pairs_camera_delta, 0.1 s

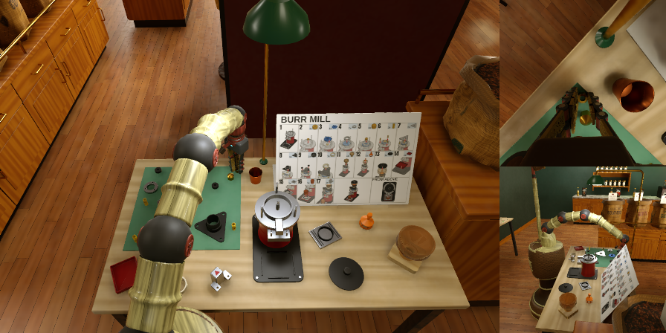R -51 5 1416, 1 67 74, 74 49 -46, 20. Base. Camera 1084, -1 -67 -75

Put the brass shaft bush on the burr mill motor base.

position x=+1 y=-4 z=-6 grip=-10
